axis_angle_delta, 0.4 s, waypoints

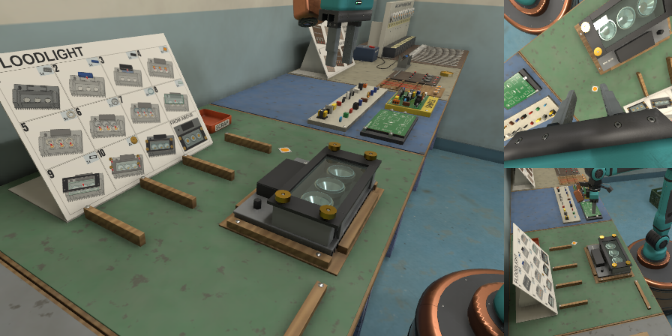R 532 281 254, 0 0 -100, -1 100 0, 45. Camera 86 911 388, 66 -59 -47, -65 -76 4

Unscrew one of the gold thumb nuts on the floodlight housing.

position: -7.8 15.8 -0.2; rotation: 0.16 0.19 0.97 1.2; gripper: 4.0
